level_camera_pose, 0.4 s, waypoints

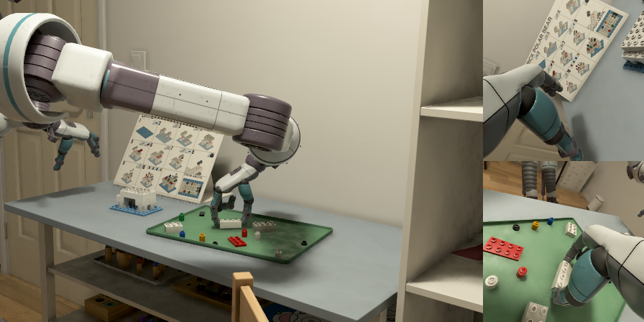R -18 536 1757, 0 100 0, -99 0 -13, 35, tips 22 20 153, 22 98 155, 9 54 86. L -540 426 2050, -11 88 47, -75 24 -62, 119, tips 22 14 152, 30 -130 154, 6 -130 154. Camera 567, 1 20 98, 100 -3 0
R495634689500600500401500487035t500500500i500500500m500500500 L365606762489588547425524438119t500500500i500500500m500500500

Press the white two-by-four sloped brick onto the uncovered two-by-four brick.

R486620695501600500404501472022t502522496i503478497m500500495 L365606763
